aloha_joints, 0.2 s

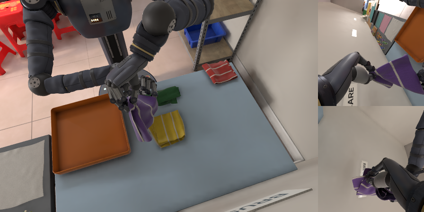R joints 64 17 -83 103 -42 -57 25, 618 79 297, 99 -13 4, 10 90 43, 0, tips 14 38 126, 25 49 125, 7 51 127, -10 43 56, -22 42 51. L joints 98 24 -67 73 95 -63 -50, 662 17 417, 57 -9 -81, 1 99 -10, 0, tips 14 -34 125, 25 -47 125, 8 -49 126, -10 -43 56, -22 -42 51. Torso joints 659. Base. Camera 900 44 847, -44 11 -89, 30 95 -3
[1.719, 0.417, -1.175, 1.281, 1.655, -1.106, -0.869, 0.00, 0.014, -0.034, 0.125, 0.025, -0.047, 0.125, 0.008, -0.049, 0.126, -0.010, -0.043, 0.056, -0.022, -0.042, 0.051, 1.119, 0.290, -1.447, 1.794, -0.732, -0.994, 0.443, 0.00, 0.014, 0.038, 0.126, 0.025, 0.049, 0.125, 0.007, 0.051, 0.127, -0.010, 0.043, 0.056, -0.022, 0.042, 0.051, 0.659, 0.000, 0.000, 0.000]

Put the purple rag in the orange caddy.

[1.726, 0.396, -1.162, 1.260, 1.662, -1.091, -0.858, 0.00, 0.016, -0.054, 0.119, 0.021, -0.040, 0.121, 0.006, -0.040, 0.121, -0.011, -0.042, 0.056, -0.021, -0.042, 0.051, 1.095, 0.280, -1.389, 1.802, -0.784, -0.977, 0.571, 0.00, 0.016, 0.059, 0.118, 0.021, 0.040, 0.122, 0.006, 0.041, 0.121, -0.010, 0.042, 0.056, -0.022, 0.042, 0.051, 0.657, 0.000, 0.000, 0.000]
